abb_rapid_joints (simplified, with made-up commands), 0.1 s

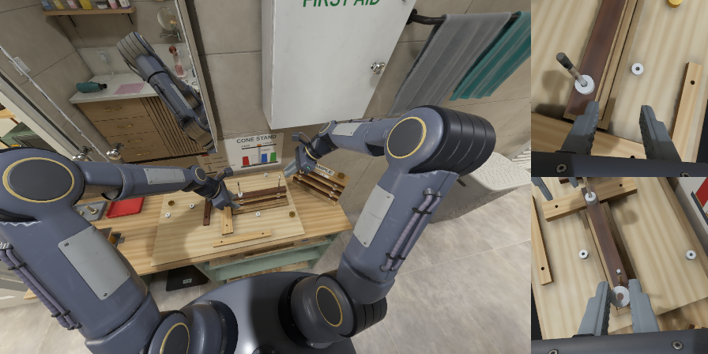R joints -5 24 -20 97 28 58 76, 492 -196 221, 15 55 -82, 97 -25 0, 18. L joints -7 35 7 109 8 28 106, 452 26 138, 10 -48 -87, -98 -20 0, 40. Torso joints 513. Base. Camera 49 -15 743, 63 -13 -76, -20 -98 0
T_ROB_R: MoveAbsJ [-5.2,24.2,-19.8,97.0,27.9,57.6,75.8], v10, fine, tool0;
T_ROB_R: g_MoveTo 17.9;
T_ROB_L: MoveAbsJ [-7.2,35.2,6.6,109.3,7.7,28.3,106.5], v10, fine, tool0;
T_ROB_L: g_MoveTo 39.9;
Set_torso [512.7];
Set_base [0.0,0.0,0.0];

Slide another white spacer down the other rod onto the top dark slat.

T_ROB_R: MoveAbsJ [-5.2,24.3,-19.7,97.0,28.0,57.5,75.7], v10, fine, tool0;
T_ROB_R: g_MoveTo 10.0;
T_ROB_L: MoveAbsJ [-19.7,35.7,0.6,113.6,1.4,27.4,115.3], v500, fine, tool0;
